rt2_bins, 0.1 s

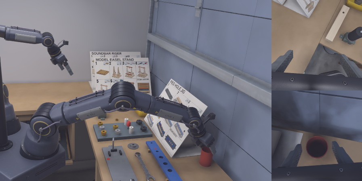R 544 -719 91, 56 -22 -80, -36 -93 0, 70. L 514 195 259, 48 -14 -86, -27 -96 0, 110. Base. Camera -580 -1051 747, 78 52 -34, 58 -81 7

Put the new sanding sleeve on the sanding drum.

0 131 127 121 128 128 128 93 128 128 128 128 128 128 0 128 128 128
